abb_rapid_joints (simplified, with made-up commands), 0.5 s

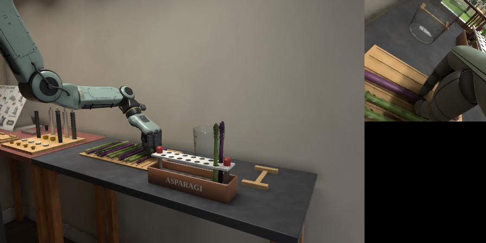R joints 38 18 68 141 88 -87, 406 -425 29, -2 -3 -100, -64 -77 3, 3, tips 19 40 148, 21 72 150, 8 53 90, -13 48 80. Torso joints 771. Base. Camera -639 -500 354, 98 -5 -18, -5 -100 0
MoveAbsJ [38.3,18.3,68.4,141.0,88.0,-86.7], v10, fine, tool0;
g_MoveTo 3.0;
Set_thumb [19.5,40.4,148.3];
Set_index [21.3,72.4,150.3];
Set_middle [8.1,52.7,89.9];
Set_ring [-13.3,48.5,80.0];
Set_torso [771.1];
Set_base [0.0,0.0,0.0];

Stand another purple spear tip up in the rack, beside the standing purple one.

MoveAbsJ [38.1,18.5,67.3,141.0,87.5,-86.0], v10, fine, tool0;
g_MoveTo 1.7;
Set_thumb [19.5,40.9,149.0];
Set_index [21.3,70.4,150.3];
Set_middle [8.1,52.7,90.0];
Set_ring [-13.3,48.5,80.2];
